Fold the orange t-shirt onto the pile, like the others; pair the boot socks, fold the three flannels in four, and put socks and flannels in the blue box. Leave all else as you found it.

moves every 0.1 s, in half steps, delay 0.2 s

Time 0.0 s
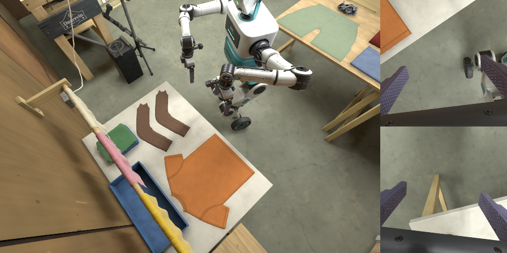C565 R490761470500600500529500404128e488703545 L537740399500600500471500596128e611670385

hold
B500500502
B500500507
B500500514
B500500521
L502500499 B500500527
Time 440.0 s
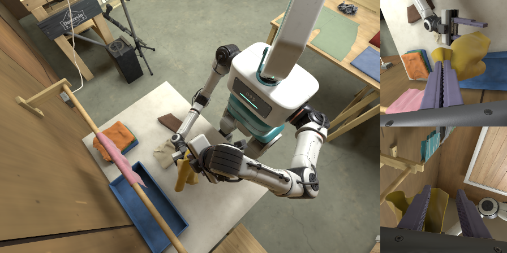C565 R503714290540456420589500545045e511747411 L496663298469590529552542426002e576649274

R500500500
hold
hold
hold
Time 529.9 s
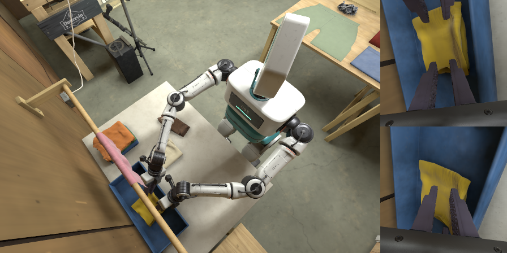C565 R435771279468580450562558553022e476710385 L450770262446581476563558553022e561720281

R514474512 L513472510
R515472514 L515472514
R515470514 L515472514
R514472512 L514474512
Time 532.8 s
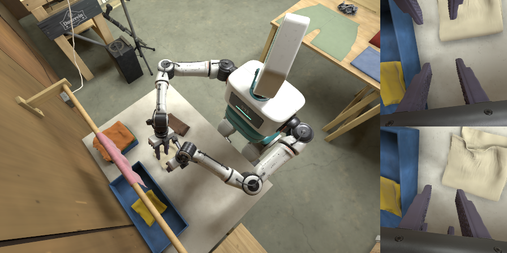C565 R454760330490593465572531562043e463699427 L468761313465593495572530562044e558717284

R516528558509500488500 L514526559510500490500
R513530558509500488500 L513530558510500490500
R512530553509500488500 L511530554508500491500
R510528547508500491500 L510528550508502491500
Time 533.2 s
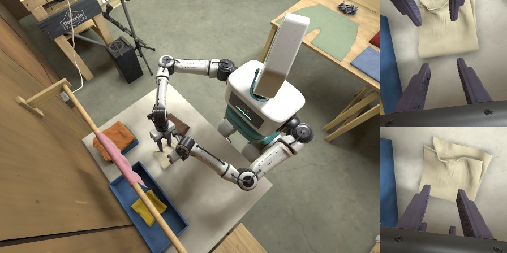C565 R457766342498596471574521564047e463700436 L471766326472596502574520564048e554720289

R510524540507500492500 L510524540507500492500
R508520531505500494503 L505518531506500495503
R504514519504500495500 L503512520
R503508510 L502508513502500499500
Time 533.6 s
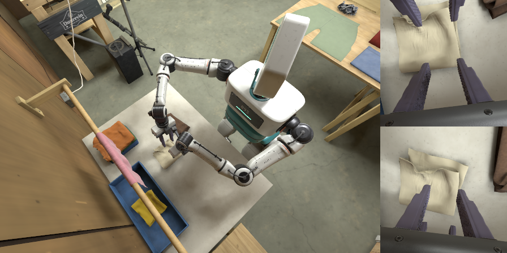C565 R459771351504597476575514565047e464703442 L473771335477597507575513565048e552723294

R502504506
hold
hold
hold
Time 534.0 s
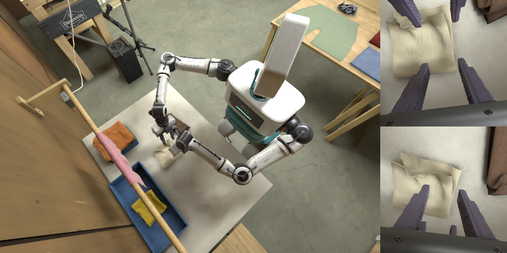C565 R460773354506597477575511565050e464704444 L473773339479597509575511565051e551724296

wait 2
R499502498 L500504500
R500508500 L500510500
R500518500 L500518500500502500500e502502499
R501524502 L500524500
R501526502 L500526500
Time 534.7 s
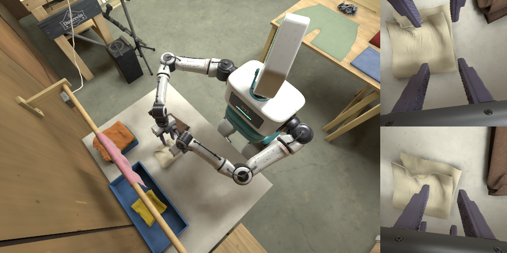C565 R460774354506597477575511565050e464704444 L473773339479597509575511565051e551725296

R500526500502502499500 L502528499
R500526500 L500528500500502500500
R500526500 L500526500
R501522502e500502500 L501522502
